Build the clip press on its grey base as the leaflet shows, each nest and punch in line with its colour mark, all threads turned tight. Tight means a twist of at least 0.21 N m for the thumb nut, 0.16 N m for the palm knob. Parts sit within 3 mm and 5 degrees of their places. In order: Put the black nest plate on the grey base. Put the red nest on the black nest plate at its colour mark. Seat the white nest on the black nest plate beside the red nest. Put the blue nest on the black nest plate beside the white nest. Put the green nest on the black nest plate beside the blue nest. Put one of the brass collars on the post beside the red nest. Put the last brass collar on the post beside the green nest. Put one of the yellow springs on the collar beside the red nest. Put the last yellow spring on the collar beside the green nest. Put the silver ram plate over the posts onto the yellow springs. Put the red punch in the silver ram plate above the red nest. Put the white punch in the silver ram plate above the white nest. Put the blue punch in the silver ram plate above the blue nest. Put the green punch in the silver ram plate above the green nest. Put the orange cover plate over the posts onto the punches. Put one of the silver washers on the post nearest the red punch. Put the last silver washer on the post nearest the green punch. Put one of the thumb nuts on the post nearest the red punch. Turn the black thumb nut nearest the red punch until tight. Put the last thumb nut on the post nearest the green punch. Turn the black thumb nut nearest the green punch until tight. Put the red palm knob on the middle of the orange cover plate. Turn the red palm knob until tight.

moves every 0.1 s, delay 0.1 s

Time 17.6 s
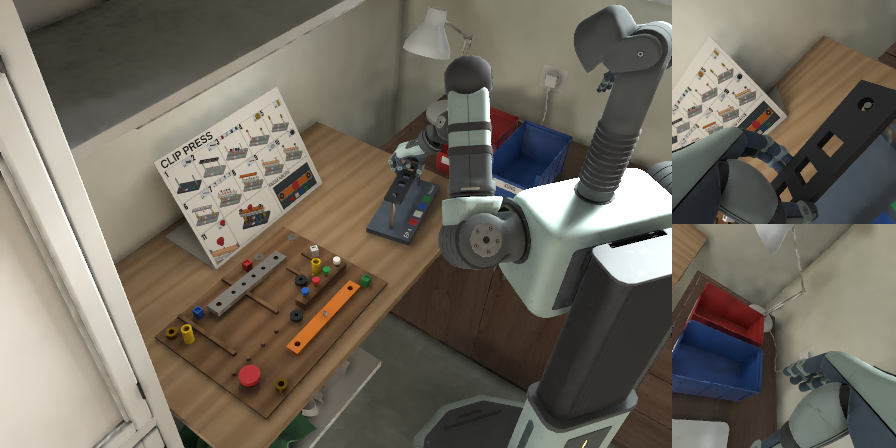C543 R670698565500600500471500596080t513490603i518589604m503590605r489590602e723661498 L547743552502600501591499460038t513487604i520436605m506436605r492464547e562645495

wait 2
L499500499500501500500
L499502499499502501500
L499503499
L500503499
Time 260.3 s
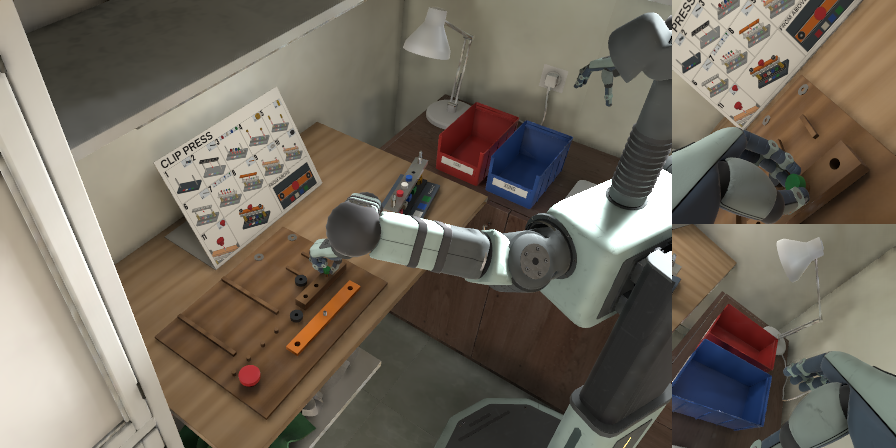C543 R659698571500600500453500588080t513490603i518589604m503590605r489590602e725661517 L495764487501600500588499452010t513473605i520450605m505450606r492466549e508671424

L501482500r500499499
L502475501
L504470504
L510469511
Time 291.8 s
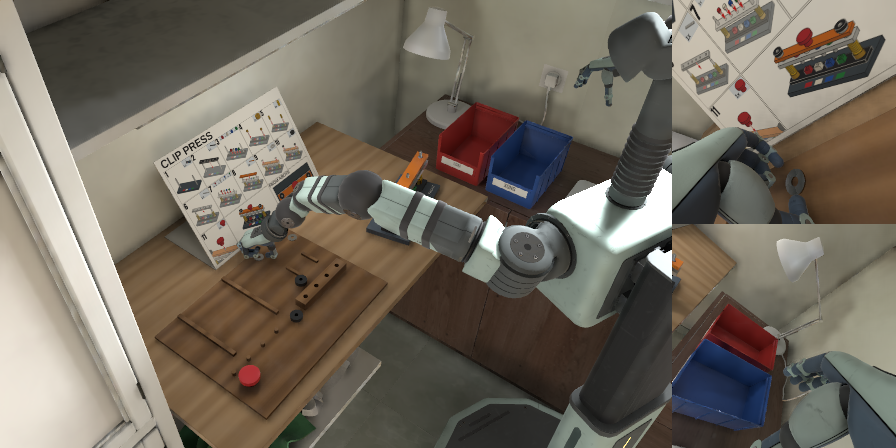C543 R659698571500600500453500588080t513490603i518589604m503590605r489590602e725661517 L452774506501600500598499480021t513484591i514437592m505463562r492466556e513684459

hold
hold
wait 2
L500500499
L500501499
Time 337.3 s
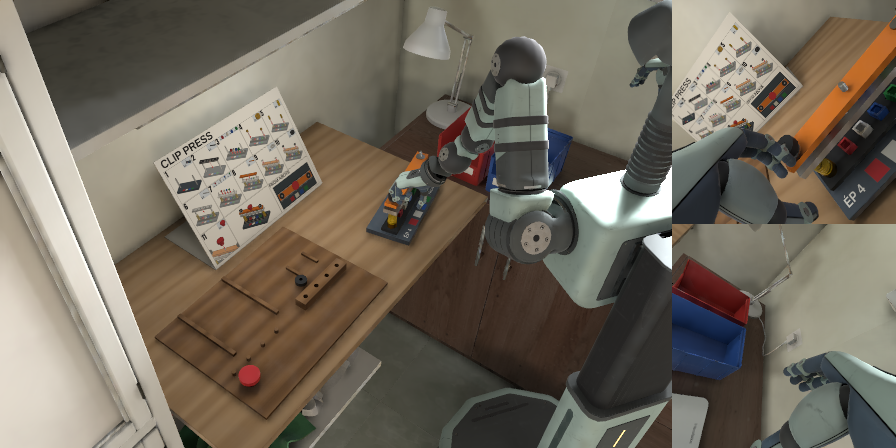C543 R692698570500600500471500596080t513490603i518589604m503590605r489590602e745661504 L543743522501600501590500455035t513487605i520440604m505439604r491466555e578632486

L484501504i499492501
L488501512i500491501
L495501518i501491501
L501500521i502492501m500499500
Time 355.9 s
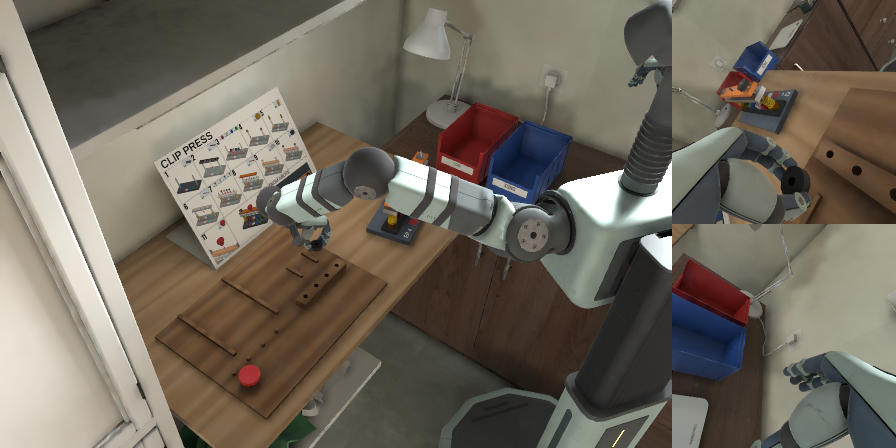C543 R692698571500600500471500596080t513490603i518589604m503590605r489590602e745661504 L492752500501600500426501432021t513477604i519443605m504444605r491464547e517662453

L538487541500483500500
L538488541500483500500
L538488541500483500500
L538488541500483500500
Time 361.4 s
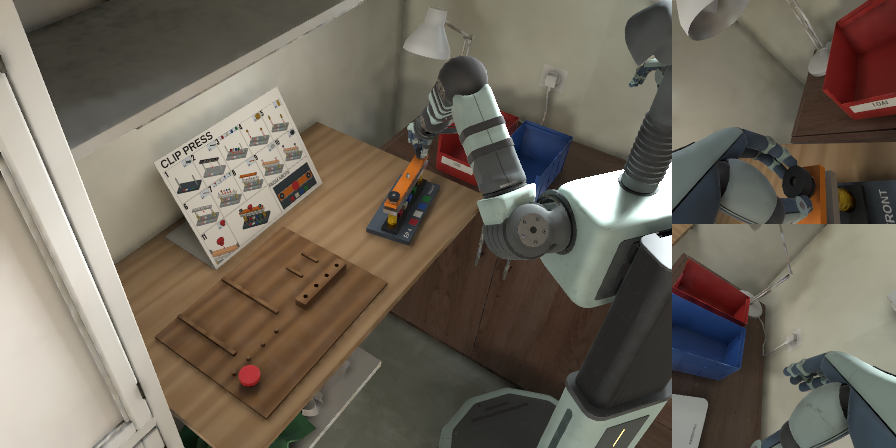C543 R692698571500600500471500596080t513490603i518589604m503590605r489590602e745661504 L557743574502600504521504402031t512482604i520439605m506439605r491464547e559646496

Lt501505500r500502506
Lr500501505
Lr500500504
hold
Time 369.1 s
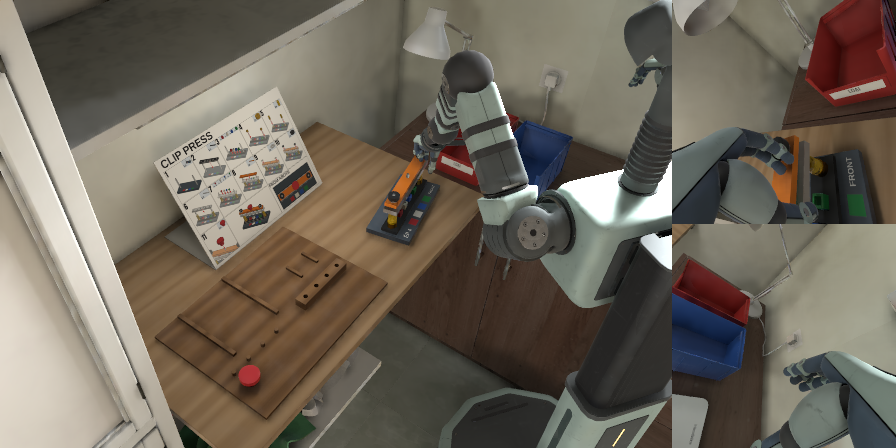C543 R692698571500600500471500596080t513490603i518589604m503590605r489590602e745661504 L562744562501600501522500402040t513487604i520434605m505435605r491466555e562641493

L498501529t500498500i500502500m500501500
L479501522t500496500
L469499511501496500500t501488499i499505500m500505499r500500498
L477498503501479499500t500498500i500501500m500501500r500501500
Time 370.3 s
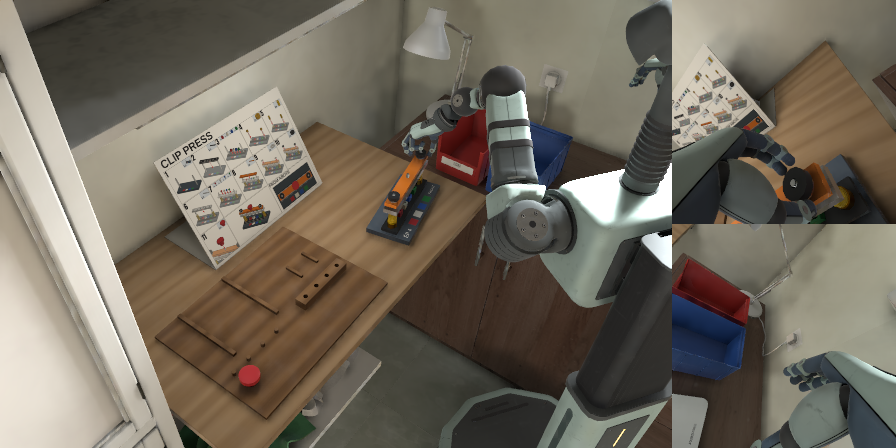C543 R692698571500600500471500596080t513490603i518589604m503590605r489590602e745661504 L557744574501600500600499494036t513485604i520436605m505436606r491466556e587666513

L503500498500485500500
hold
hold
hold
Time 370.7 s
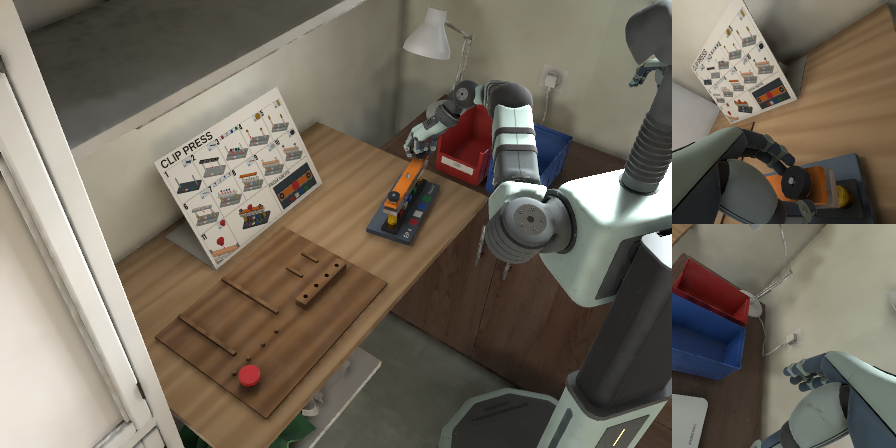C543 R692698571500600500471500596080t513490603i518589604m503590605r489590602e745661504 L558744574501600500599499515036t513485604i520436605m505436606r491466556e590671515

hold
L499499500
L499499500
Lt500497500i500503500m500504500
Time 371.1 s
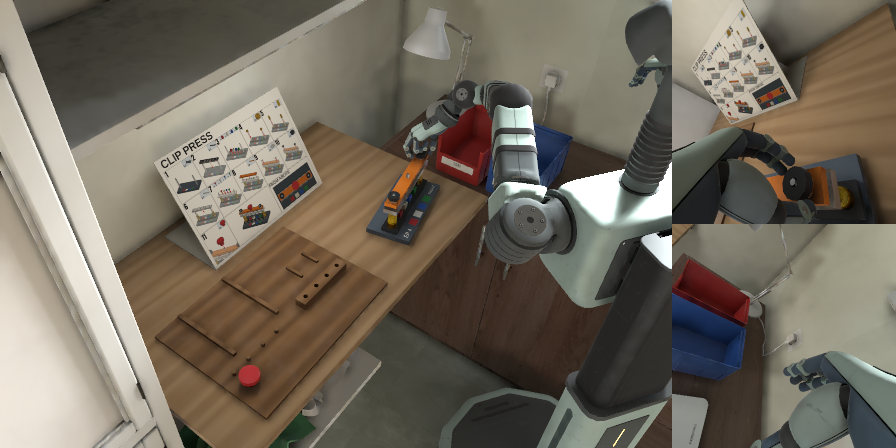C543 R692698571500600500471500596080t513490603i518589604m503590605r489590602e745661504 L557744574501600500599499515036t513485604i520436605m505436606r491466556e590671515

Lt500495500i500505500m500505500
Lm500506500
Lt500496500i500505500m500506500
Lt500501500i500505500m500506500
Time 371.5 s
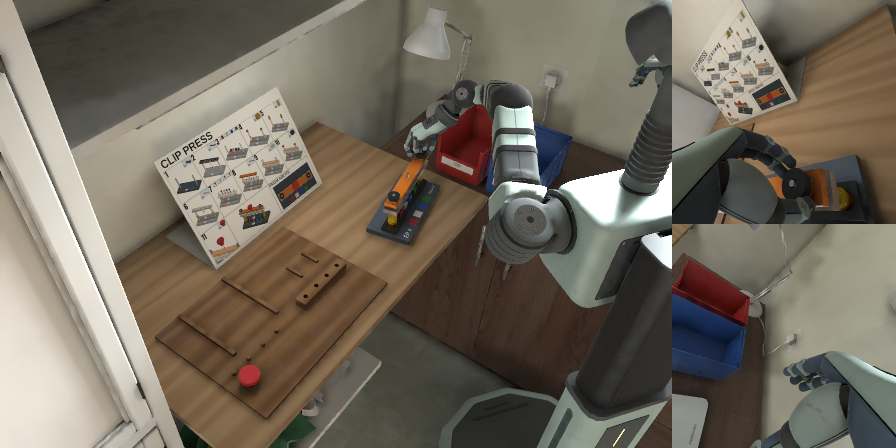C543 R692698571500600500471500596080t513490603i518589604m503590605r489590602e745661504 L557744574501600500599499515029t513482604i520440605m505440606r491466556e590671515

Li500505500m500506500
Li500505500m500501500
Lt500495499i500502499m500503498
Lt501484497i499506498m500507497r500500498
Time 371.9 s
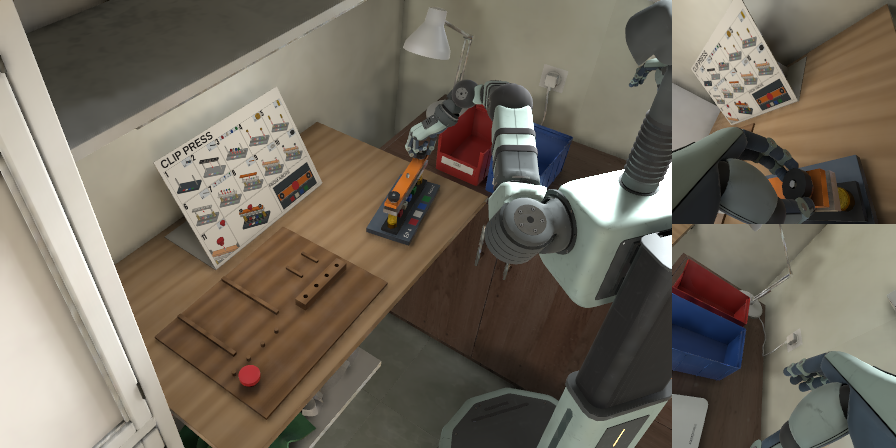C543 R692698571500600500471500596080t513490603i518589604m503590605r489590602e745661504 L557744574501600500599499515025t512483604i520445606m505445606r491466556e590671515

Lt502477494i498509497m500511496
L498499498500508500500m500511496r500500497
L497499499500522500500t502479493i499511496m499512495
L498499499500533500500r500500498
L499499500501537500500t503475492i499512496m499512495r500500498
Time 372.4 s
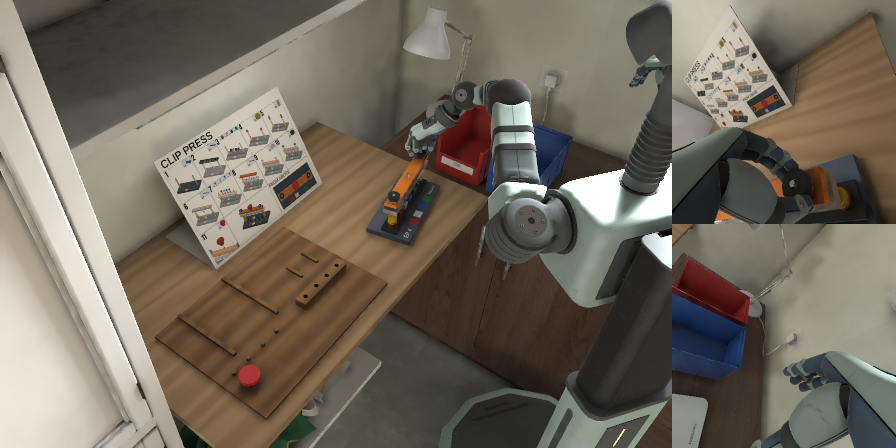C543 R693698571500600500471500596080t513490603i518589604m503590605r489590602e745661504 L557744574501600500600499501021t512480604i520446605m505447605r491466553e587666513

L499499500501538500500t503473491r500500498
L500498500501538500500t502476493i498510497m500510496r500500498
L500499500501537500500t502473490i498512496m500511495r500500498
L500499500500537500500t502475491i498511496m500511495r500499498
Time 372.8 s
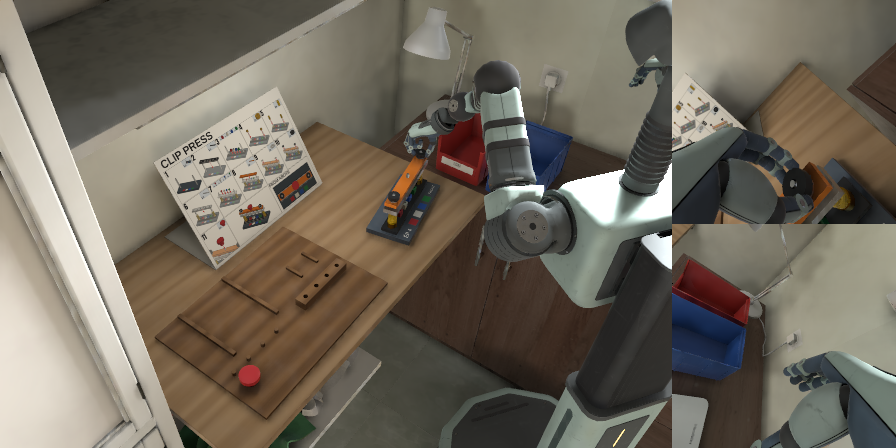C543 R692698571500600500471500596080t513490603i518589604m503590605r489590602e745661504 L557744574500600500582500443021t513480604i520446605m504447605r491466550e575651505

L499499499500537500500t502477492m500510495r500499498
L499499499500538500500t502478493i498510497m500510496r500499498
L499499499501537500500
L500499499501537500500t501475492i498512496m500511495r500499499
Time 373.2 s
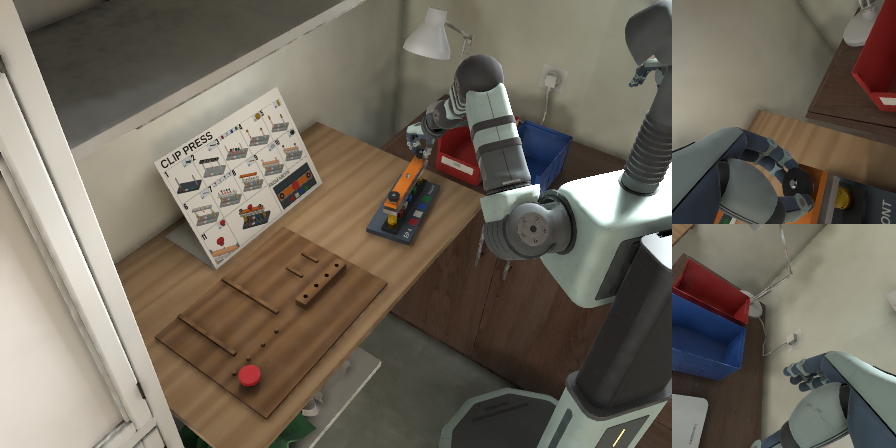C543 R692698571500600500471500596080t513490603i518589604m503590605r489590602e745661504 L557744575500600500540500409021t513480604i520446605m504447605r491465548e564647499

L500499499500537500500t501477492m500510495r500499499
L500499500500538500500t500479494i499511497m500510496
L500499499500538500500
L500499499500537500500t500475492i499512496m500511495
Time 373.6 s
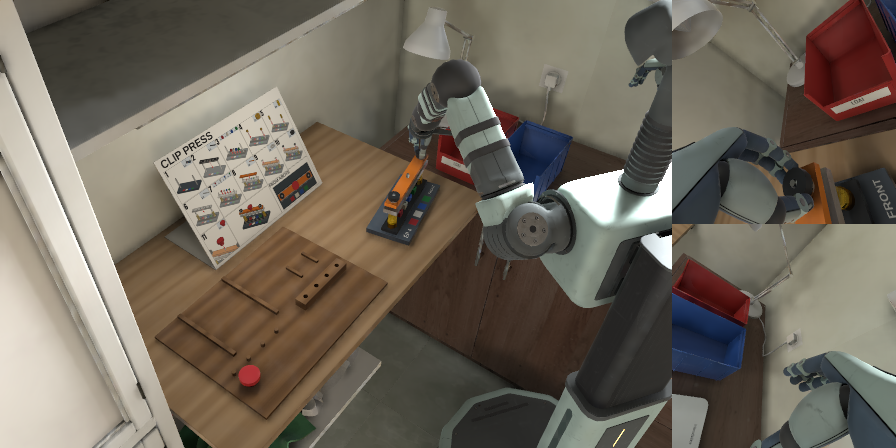C543 R692698571500600500471500596080t513490603i518589604m503590605r489590602e745661504 L557744575501600500494500400021t513480604i520446605m504448605r491464547e555649497

L500499499500538500500t501473490i498514495m500512494
L500499499500538500500t501470488i498515494m500514493
L500499499500537500500
L501499499500538500500
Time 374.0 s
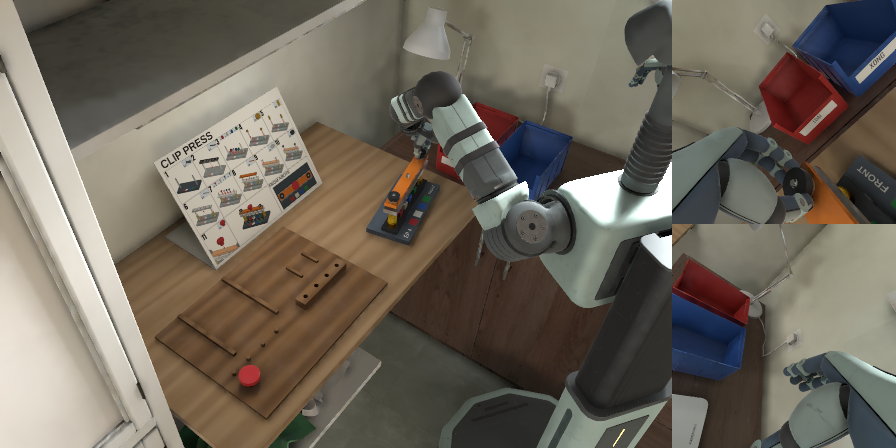C543 R692698571500600500471500596080t513490603i518589604m503590605r489590602e745661504 L557744575501600500443500418020t513480604i520446605m504448605r491464547e548656498

L501499499501538499500
L502499499501538499500
L501499498500529500500
L501499498500514500500
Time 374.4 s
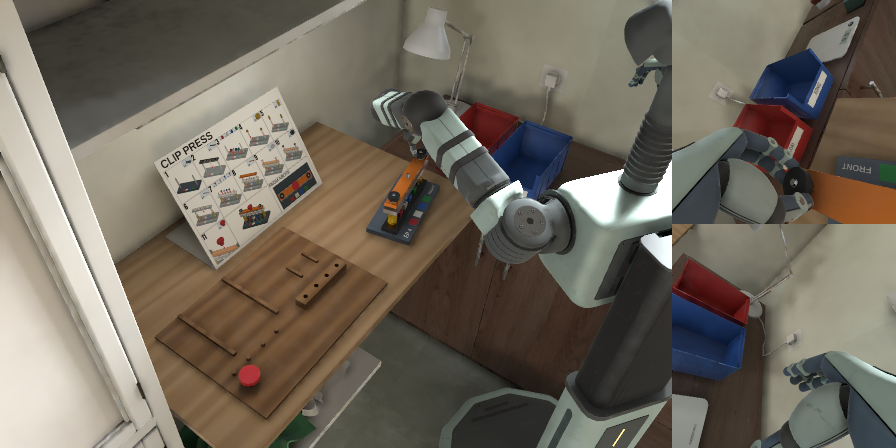C543 R692698571500600500471500596080t513490603i518589604m503590605r489590602e745661504 L557744575501600501406501465020t514479604i521445605m504448605r491464547e545673504

L501499498500504500500
Lt498471488i497517494m501512494
hold
L501499498500504500500
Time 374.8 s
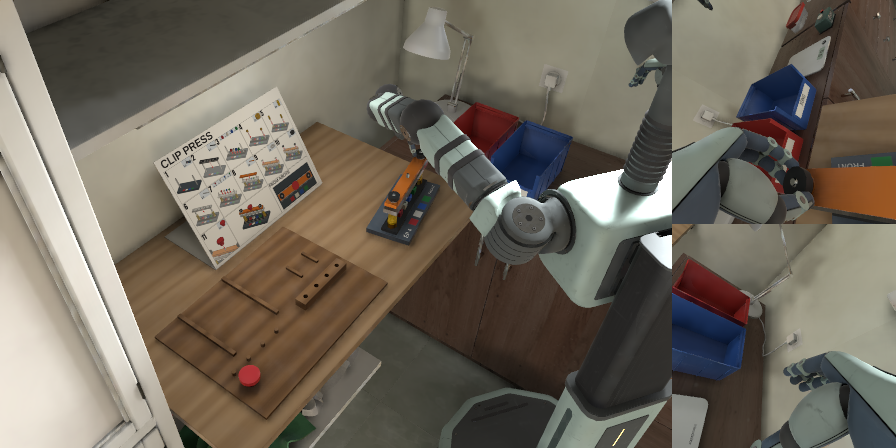C543 R692698571500600500471500596080t513490603i518589604m503590605r489590602e745661504 L557744575501600501404501471020t515479604i521445605m505448605r491464547e545674505

L501498498500512500500
L501498498500514500500
hold
L501499497500503500500
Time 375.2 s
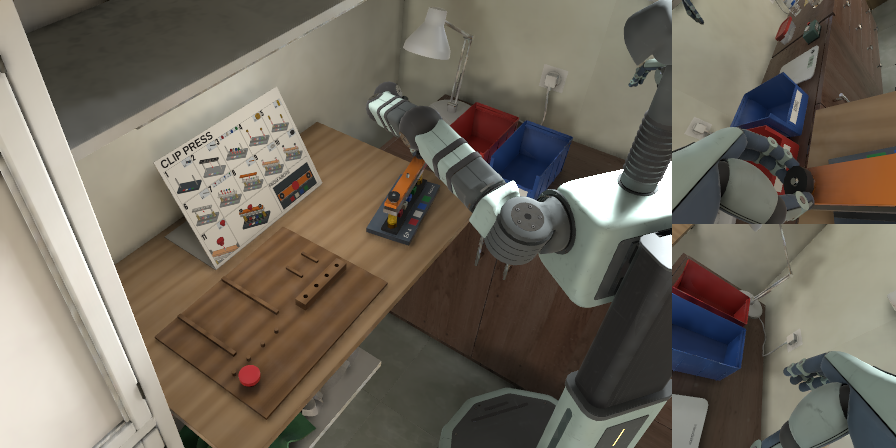C543 R692698571500600500471500596080t513490603i518589604m503590605r489590602e745661504 L557744575501600500401501485020t515479604i521445605m506448605r491464547e545680507

hold
hold
L501498498500514500500e507520507
L501499498501526500500
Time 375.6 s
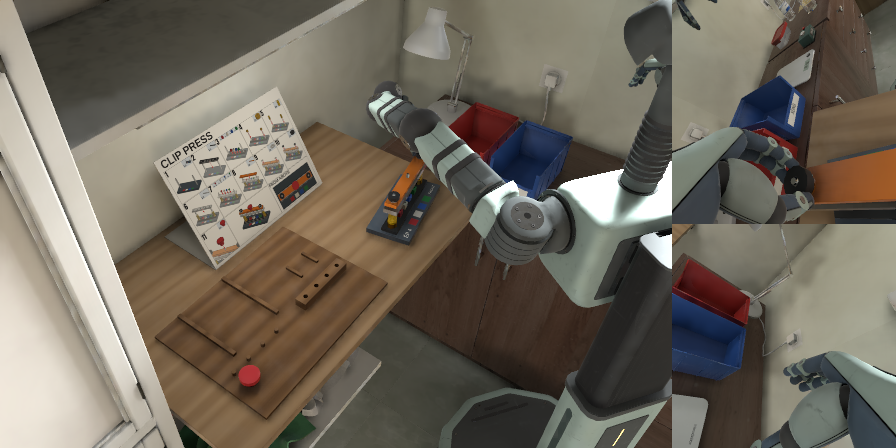C543 R692698571500600500471500596080t513490603i518589604m503590605r489590602e746661504 L557744575501600500401501485020t515479604i521445605m506448605r491464547e545681507

L501499497501520499500t497471489m499512495
L501499496500508500500
hold
Lt495471488m500510495
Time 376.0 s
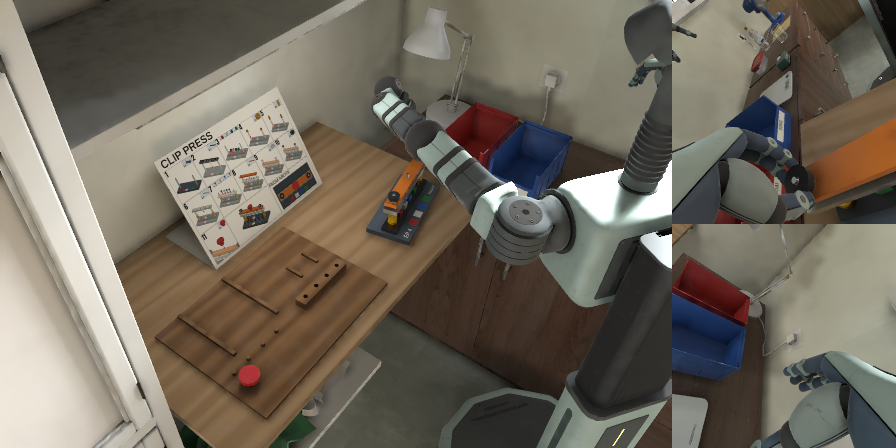C543 R692698571500600500471500596080t513490603i518589604m503590605r489590602e746661504 L558744575501600500400501510020t516479604i521445605m505449605r491464547e549690510

L500499497500502500500
L500499497500507500500
L500499496500511500500
L500499496500508500500
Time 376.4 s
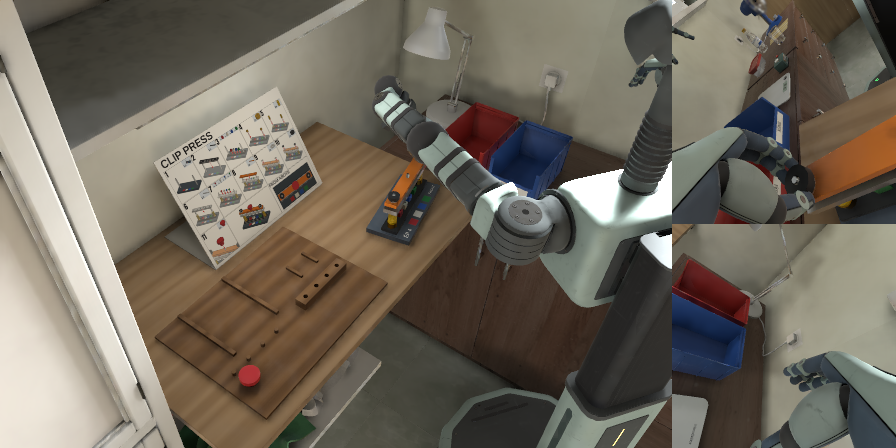C543 R692698571500600500471500596080t513490603i518589604m503590605r489590602e746661504 L558744575501600500401501514020t515479604i521444605m506449605r491464547e551692511

L500499496501504500500
hold
Lt494471488
Lt495478493i498514496m499507497
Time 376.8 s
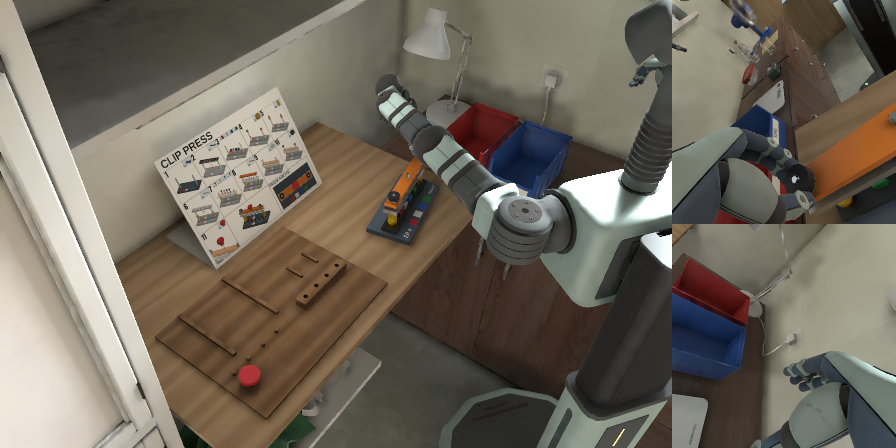C543 R692698571500600500471500596080t513490603i518589604m503590605r489590602e746661504 L558744575501600501402501520020t515479604i521444605m506449605r491464547e553695512

Lt498492498i499505499m500503499
Lt500501500i500499500m500499500
hold
Lt499501500m500499500
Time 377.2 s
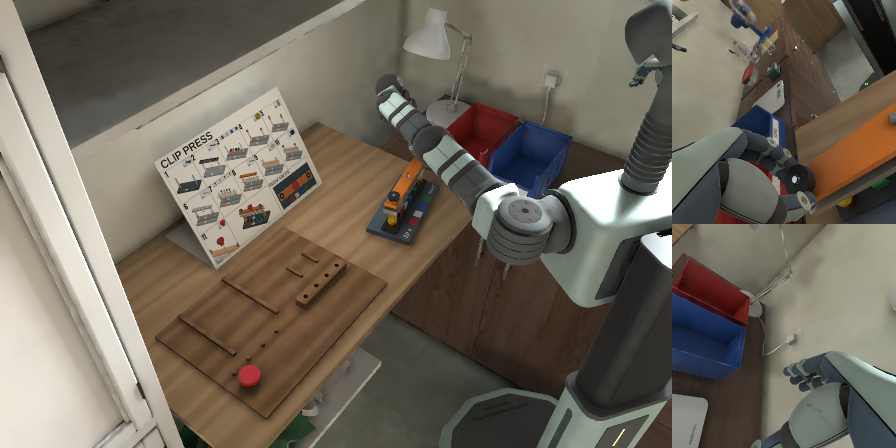C543 R692698571500600500471500596080t513490603i518589604m503590605r489590602e746661504 L558744575501600501402501521024t516481604i521442606m505447605r491464547e553695512

Li500499500m500499500
Lt499502500i500498500m501497500
Lt499506499i500494499m501491499r500501502
Lt498507500i500492499m500486499r500502505
Lt498504500i499495500m500487499r500502505
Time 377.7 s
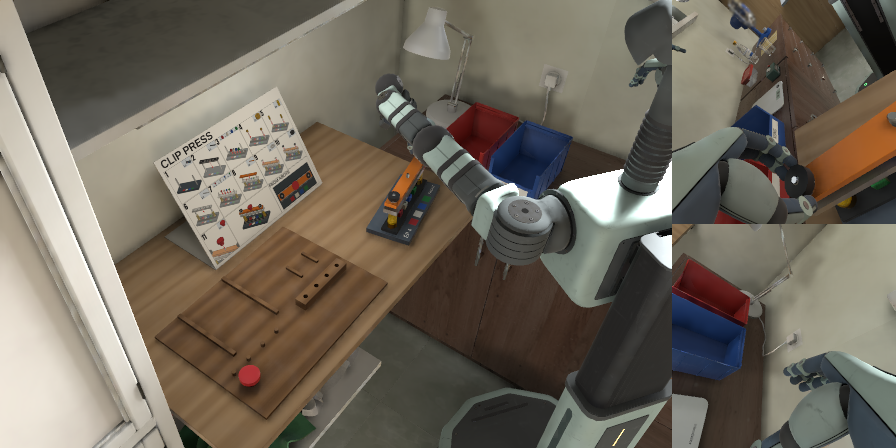C543 R692698571500600500471500596080t513490603i518589604m503590605r489590602e746661504 L557744575501600501402501521032t515485604i521438605m506442605r491464548e553695512

Lt498500500m499495500r500502505
Lm500501500r500501504
L500499497500498500500t499499500i500501500m500503501r500500503
L500499498500487501500
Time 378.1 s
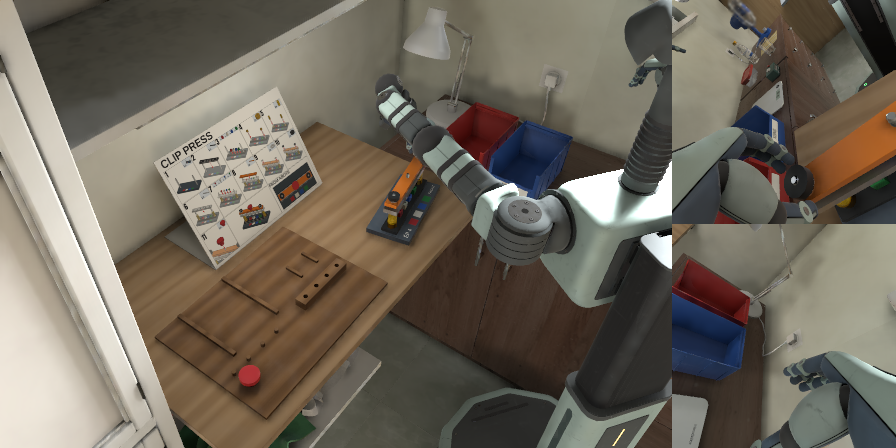C543 R692698571500600500471500596080t513490603i518589604m503590605r489590602e745661504 L557744575501600501402501521039t513486604i520435606m506434605r491467554e553695512

L500499498500474501500
L500499496500468499500
L500498495500476498500
hold
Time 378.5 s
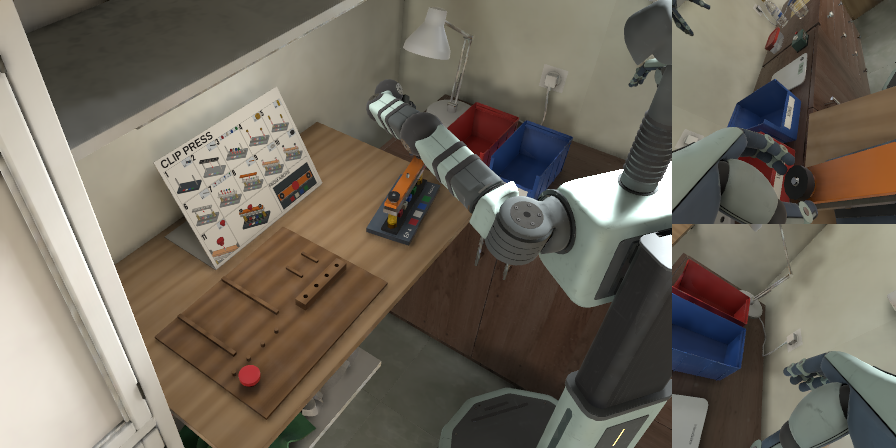C543 R692698571500600500471500596080t513490603i518589604m503590605r489590602e746661504 L557744575500600500401500486038t513486604i520435605m506435606r491466555e546684508

hold
hold
L499492499500499500500
L499483497
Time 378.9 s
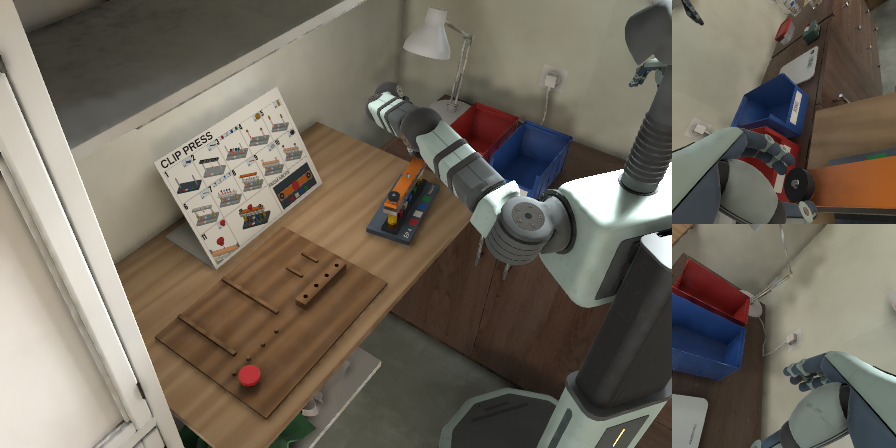C543 R692698571500600500471500596080t513490603i518589604m503590605r489590602e745661504 L558744575501600500402501482038t513486604i520435605m506435606r491466555e545680507

L495476489500496500500
L490475481500492500500i500499500m500499500
L482482469500486500500
L475493459500481500500t500501500
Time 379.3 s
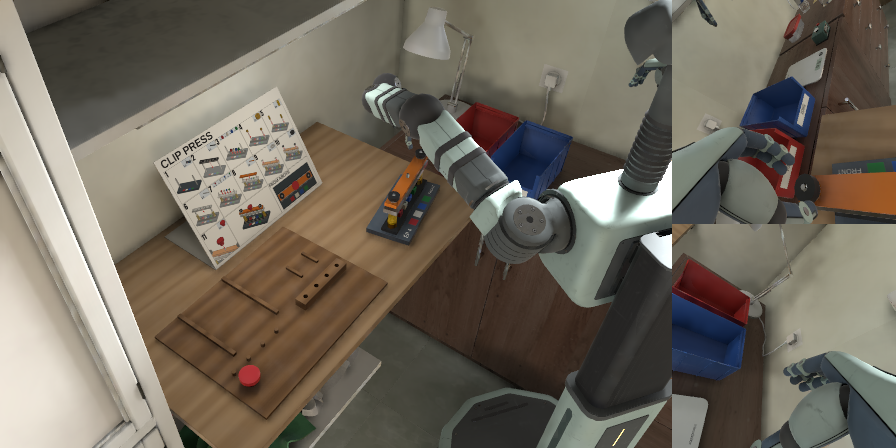C543 R692698571500600500471500596080t513490603i518589604m503590605r489590602e746661504 L554734568501600500405501470039t513486604i520435605m506435606r491466555e543664500

L469500452500477500500
L469503451499476500500t500502500i500499500m500499500
L468504449499476500500
L469504450499476500500i500499500m500498500
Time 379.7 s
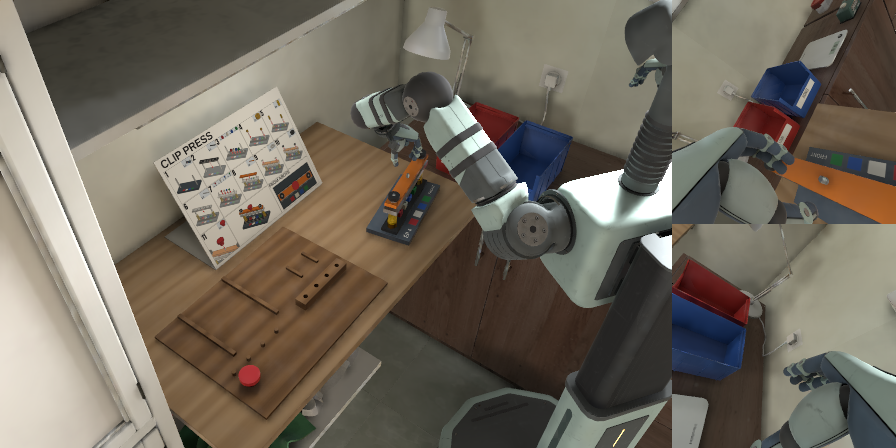C543 R692698571500600500471500596080t513490603i518589604m503590605r489590602e745661504 L542735551501600500418501443041t513488604i520434605m506434606r491466555e543650490

L469504451499476500500i500499500
L469505450499476500500t500501500i500498500
L469505450500476500500
L469504451500476501500t500501500m500499500
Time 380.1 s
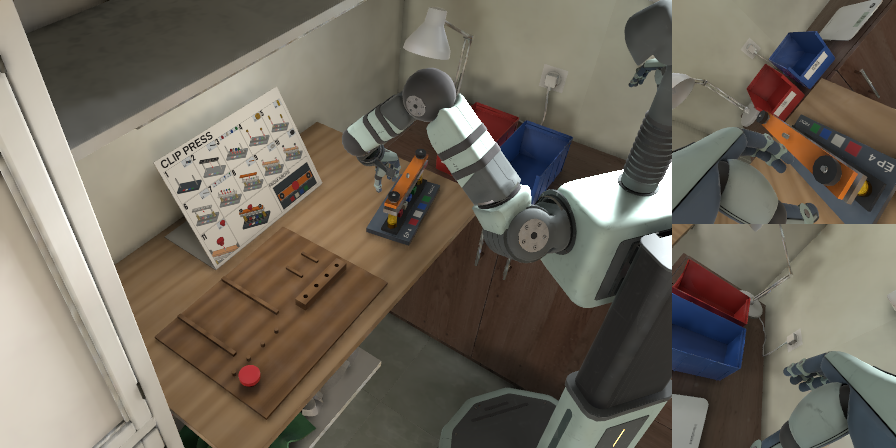C543 R692698571500600500471500596080t513490603i518589604m503590605r489590602e745661504 L529737531501600500443501418043t513488604i520433605m506433606r491466555e541641476

L469504451499476501500t500501500i500499500
L470504451499477500500t500502500m500499500e497493476
L471504451499477500500i500499500e499496488
L470504451499476500500i500499500m500499500e501499498
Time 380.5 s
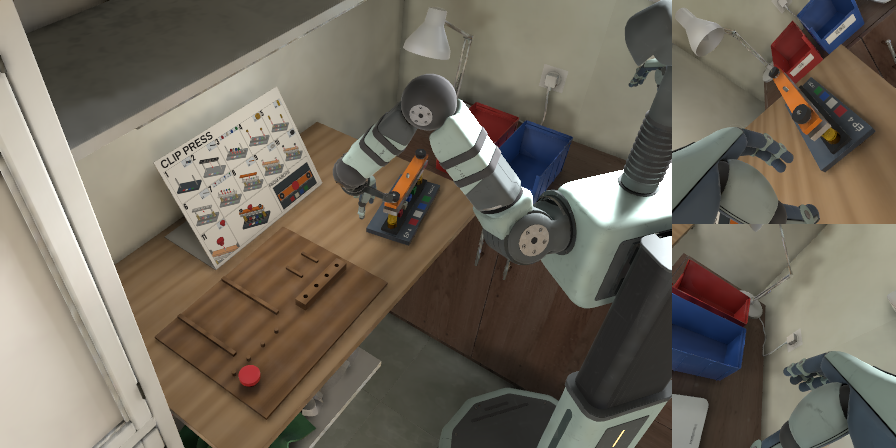C543 R692698571500600500471500596080t513490603i518589604m503590605r489590602e745661504 L515739508501600500479500402046t512490604i520431605m506432606r491466555e539636462

L470504452499476500500i500499500e499502502
L469504451500476500500t500501500i500499500m499498500e494504498
L469504450500476500500e491506496
L469505449500476500500i500499500m500499500e489507494
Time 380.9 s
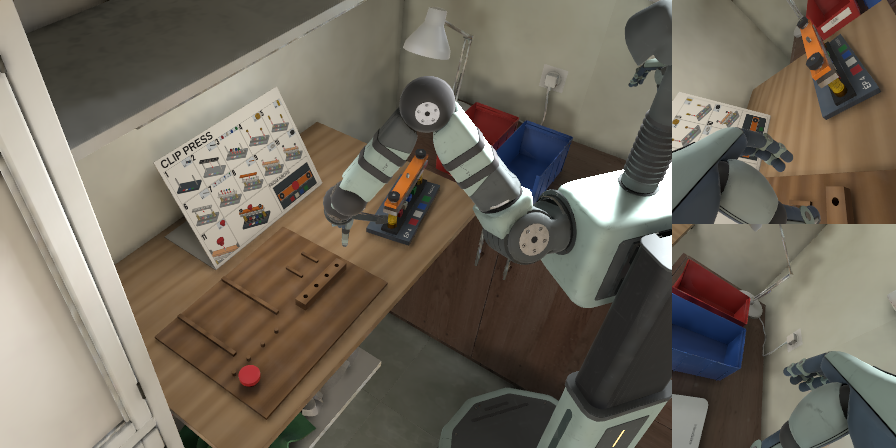C543 R692698571500600500471500596080t513490603i518589604m503590605r489590602e745661505 L503740490501600500510500400048t512491604i520431605m505430605r491466555e538637462

L470504451500476500500e488507490
L470504451500476500500t500501500i500499500e487510493
L470504451499476501500e487511492
L469504451499476501500t500501500i500499500m500499500
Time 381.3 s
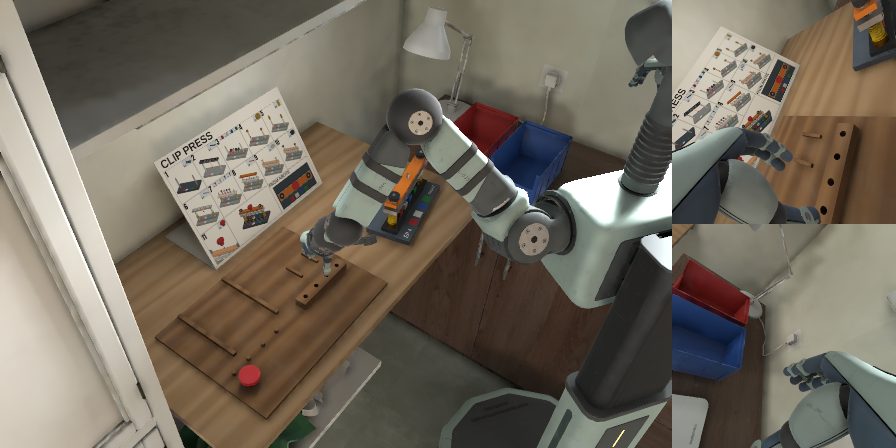C543 R692698571500600500471500596080t513490603i518589604m503590605r489590602e745661505 L490743470501600500543499410049t512491604i520430605m506430605r491466555e533640458

L470504451500476500500e486511487
L471505451500476500500t500501500e485515492
L470504451500476501500e487515492
L470504452500476501500i500499500m500499500e486517493
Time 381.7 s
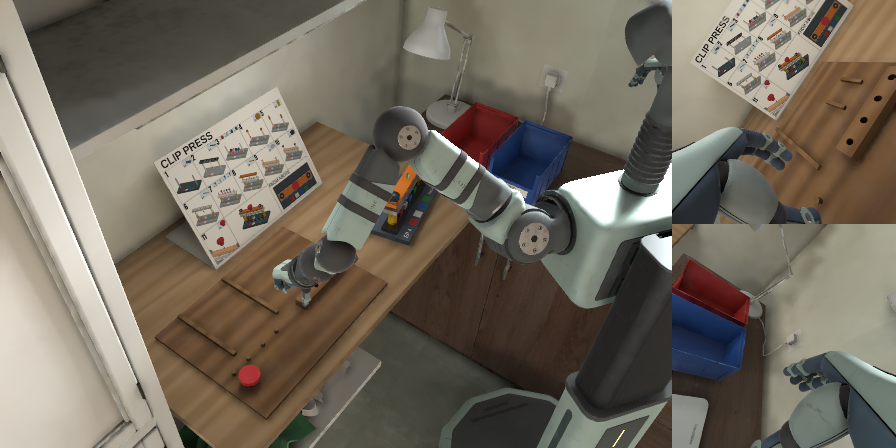C543 R692698571500600500471500596080t513490603i518589604m503590605r489590602e745661505 L476745447501600500575499434050t512492604i520429605m506429605r491466555e526647452

L470504451500476500500e486517492
L470504451499476500500t500501500
L472505453500477501500
L475507457500479501500
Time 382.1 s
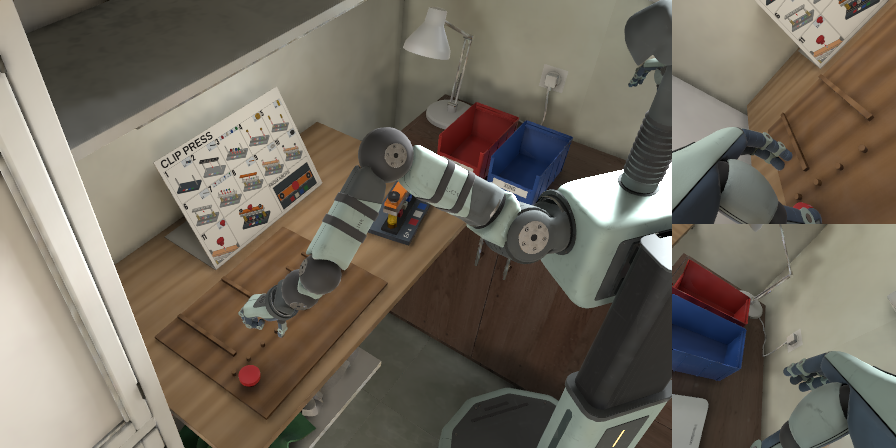C543 R692698571500600500471500596080t513490603i518589604m503590605r489590602e745661505 L463747427502600500593498463052t512493604i520428605m506428605r491466555e520654447

L481514468500483501500
L488521480499489501500
L494527490
L499528497500499500500
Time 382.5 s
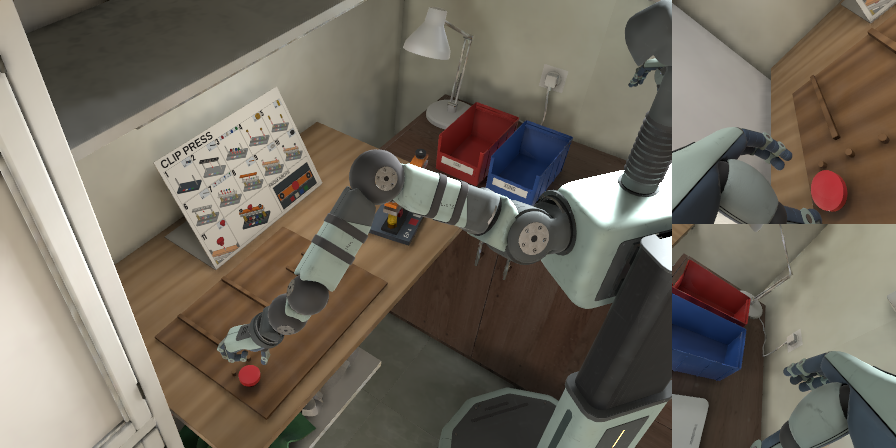C543 R692698571500600500471500596080t513490603i518589604m503590605r489590602e745661505 L457755417501600499598499480052t512493604i520428605m506428605r491466555e516661442

L501523499500500500500
L501515499
L501506500
hold
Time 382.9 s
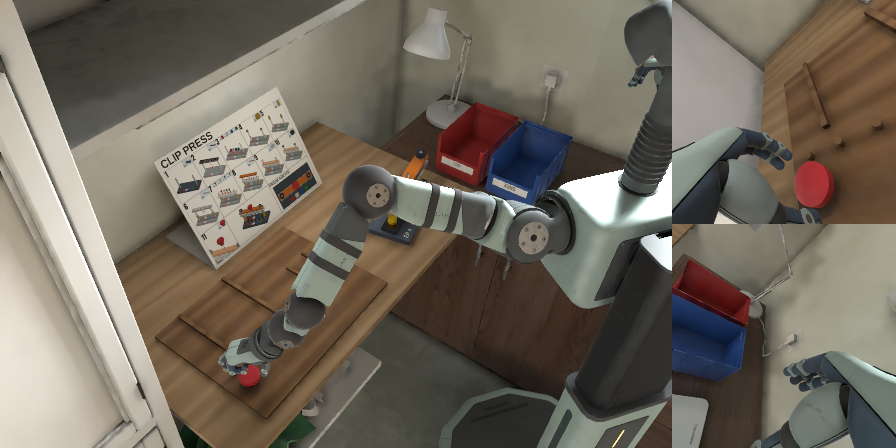C543 R692698571500600500471500596080t513490603i518589604m503590605r489590602e745661505 L456763417501600499598498480052t512493604i520428605m506428605r491466555e515665440

hold
hold
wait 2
L502499499
L503499500
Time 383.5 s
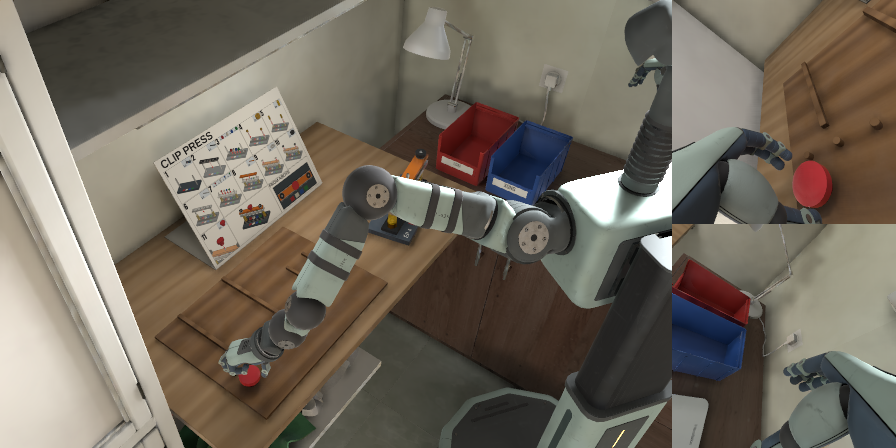C543 R692698571500600500471500596080t513490603i518589604m503590605r489590602e745661505 L457763417501600499598499480052t512493604i520428605m506428605r491466555e515665440

hold
hold
hold
L500501499
L500502501
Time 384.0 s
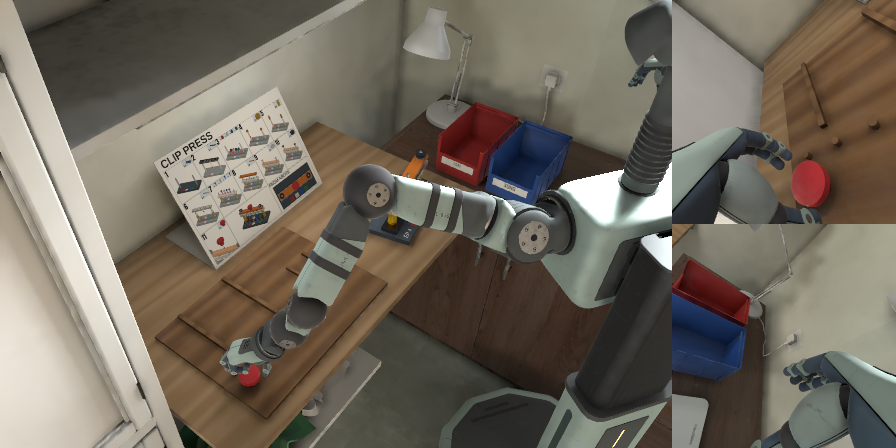C543 R692698571500600500471500596080t513490603i518589604m503590605r489590602e745661505 L457763418501600499598499480052t512493604i520428605m506428605r491466555e515665440

L500504502501500500500
L500504502
L500505501
L500505500
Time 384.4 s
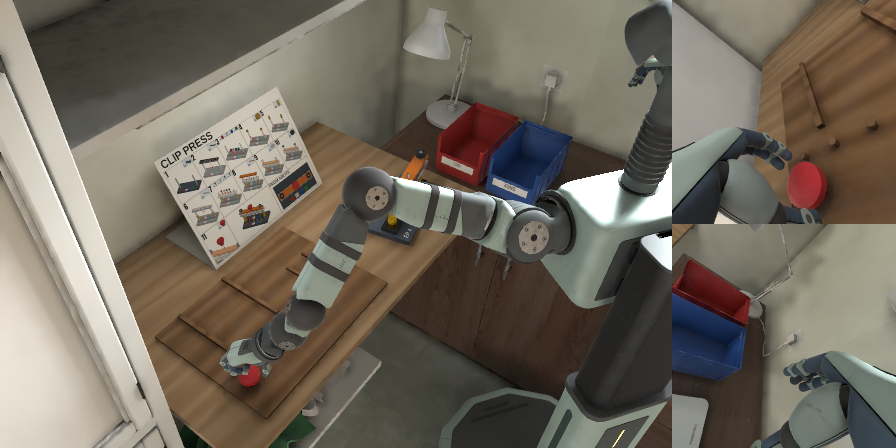C543 R692698571500600500471500596080t513490603i518589604m503590605r489590602e745661505 L457765419501600500598499480052t512493604i520428605m506428605r491466555e514666440

L501505500
L501505500
L501505499
L501504499
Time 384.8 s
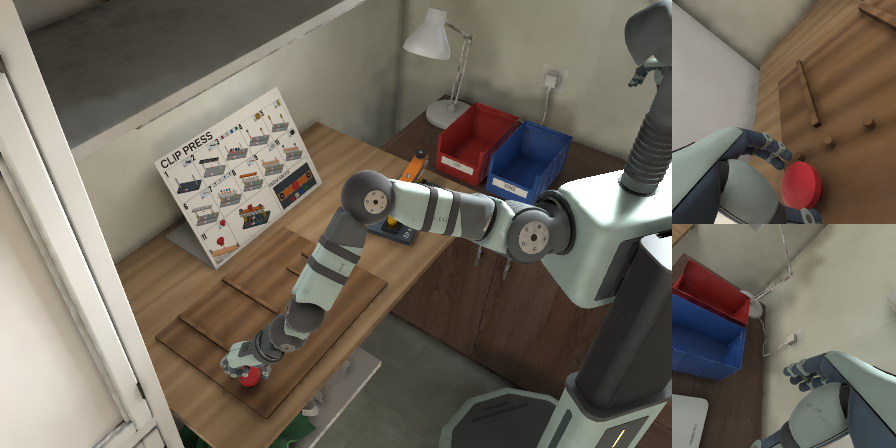C543 R692698571500600500471500596080t513490603i518589604m503590605r489590602e745661505 L456767419501600500598499480052t512493604i520428605m506428605r491466555e514668439

hold
hold
Lt500499500m500501500
Lt500496500i500504500m500504500
Lt500494500i500505500m500505500
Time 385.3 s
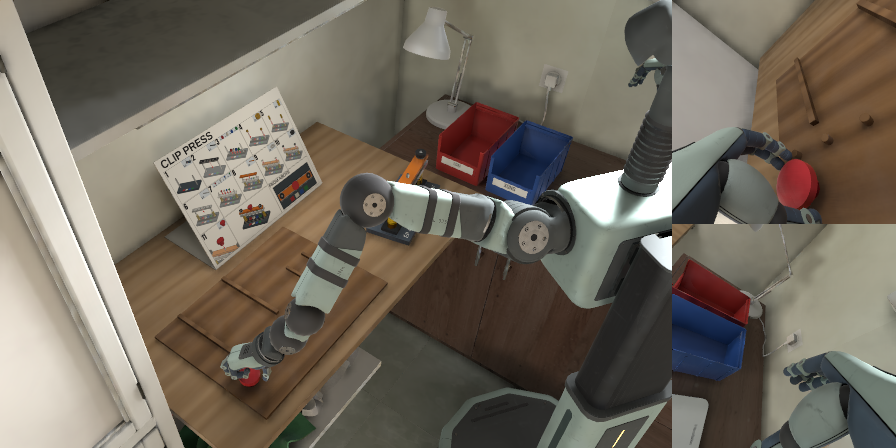C543 R692698571500600500471500596080t513490603i518589604m503590605r489590602e745661505 L457768419501600500598499480052t512493604i520428605m506429605r491466555e514668439

Li500505500m500505500
Lt500495500i500505500m500505500
Lt500496500i500505500m500505500
Lt500501500i500505500m500501500
